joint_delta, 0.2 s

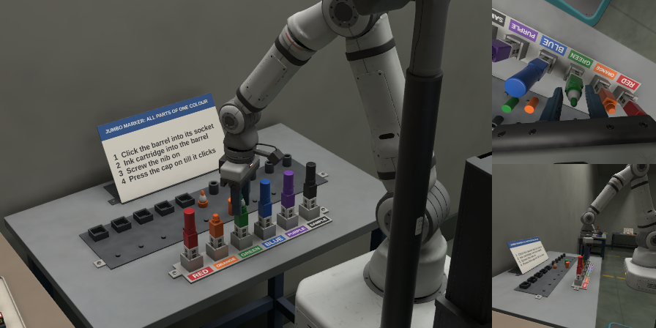R joints -25 16 128 0 36 170, 418 166 110, 1 0 -100, -57 82 0, 34. Torso joints 490. Base. Camera -820 907 1036, 74 -45 -49, -52 -85 -1

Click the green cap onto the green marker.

R502469487500544493500
